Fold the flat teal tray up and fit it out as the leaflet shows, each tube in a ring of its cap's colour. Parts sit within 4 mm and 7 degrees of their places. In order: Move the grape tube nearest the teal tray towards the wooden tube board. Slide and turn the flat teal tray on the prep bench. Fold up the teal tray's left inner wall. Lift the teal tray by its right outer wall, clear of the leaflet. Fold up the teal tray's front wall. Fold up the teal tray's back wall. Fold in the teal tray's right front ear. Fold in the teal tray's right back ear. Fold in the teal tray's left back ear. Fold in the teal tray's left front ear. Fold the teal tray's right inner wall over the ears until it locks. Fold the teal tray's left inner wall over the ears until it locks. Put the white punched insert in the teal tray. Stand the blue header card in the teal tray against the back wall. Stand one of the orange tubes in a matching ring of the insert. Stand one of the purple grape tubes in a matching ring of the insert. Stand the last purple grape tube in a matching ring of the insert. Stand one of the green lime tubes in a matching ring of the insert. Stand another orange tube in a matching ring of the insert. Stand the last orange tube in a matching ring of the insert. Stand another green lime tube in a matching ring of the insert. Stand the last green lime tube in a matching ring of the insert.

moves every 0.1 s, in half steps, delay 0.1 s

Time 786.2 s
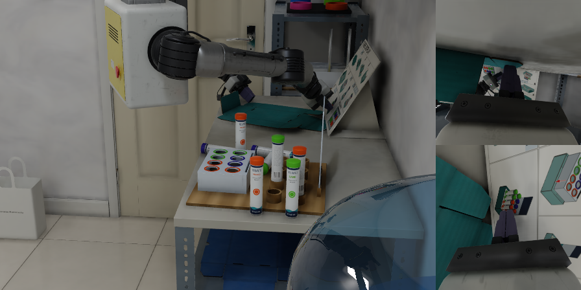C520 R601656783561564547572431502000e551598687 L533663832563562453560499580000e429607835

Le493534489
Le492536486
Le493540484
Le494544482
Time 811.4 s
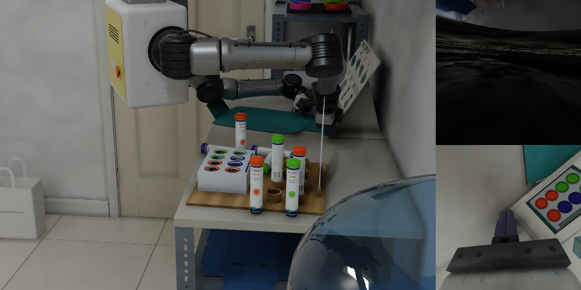C520 R593665728521591536541459582000e569581642 L596664780556543429581492559000e490639795

hold
hold
hold
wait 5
R499500502 L500506493
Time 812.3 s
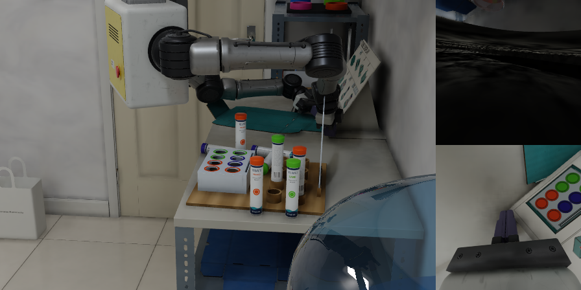C520 R593665728520591536541459582000e569581642 L596664780556543429581492559000e490639795

R501500503
L501506491
L499508490
hold
R499500502 L499508490
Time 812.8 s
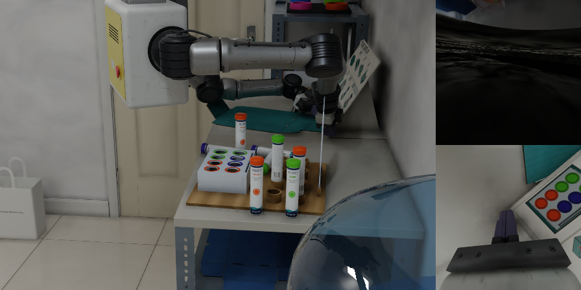C520 R593665728520591536541459582000e569581643 L596664780556543429581492559000e490639795

L500508488
R501500503
L500508488
L500508488
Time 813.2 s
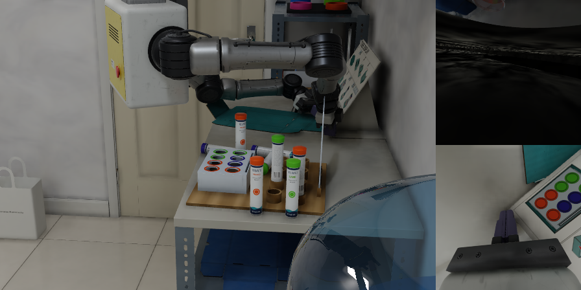C520 R593664729521591536541459582000e569581643 L595664779556543429581492559000e490640795

R500500500 L500508488
R500498500 L500508488
L500508488
R501500503 L501508487
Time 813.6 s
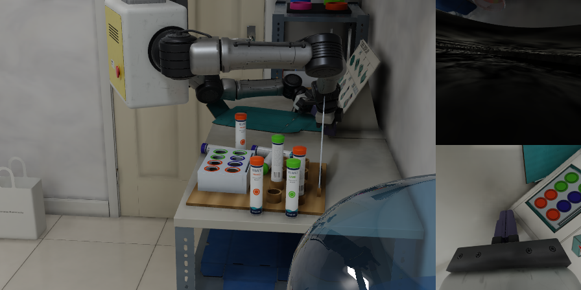C520 R593664729521591536541459582000e569581643 L596664779556543429581492559000e490640795

hold
L500508488
hold
hold
hold
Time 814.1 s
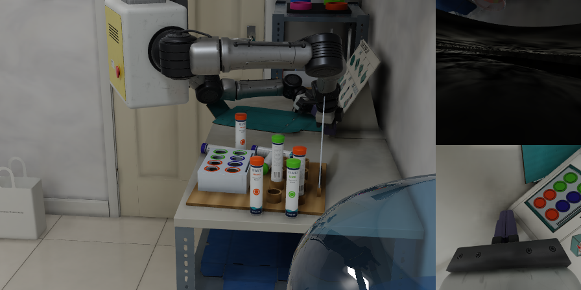C520 R593664729521591536541459582000e569581643 L596664778556544430580492559000e490640794

L500508488
R501500503
R500500504 L498510487
L500510486
R500500504
L499510483
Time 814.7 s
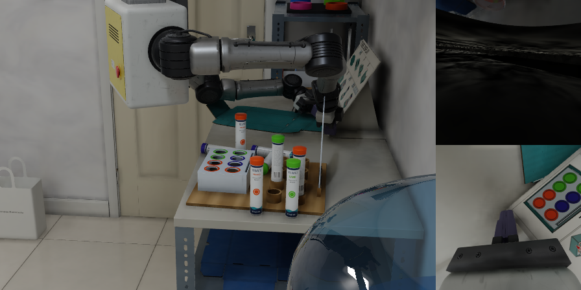C520 R593664729521591535541459582000e569581643 L596664778556543430580491559000e489640794

R499500506
R500500507
L500512481
R500500507
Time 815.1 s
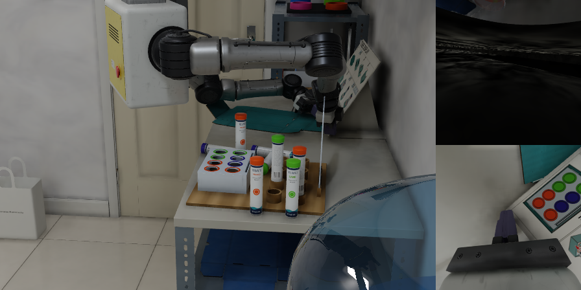C520 R593664729521591535541460582000e569581643 L596664778557543430580491559000e489640794

R499500509 L498512480
L499512478
hold
R499498509 L499514476
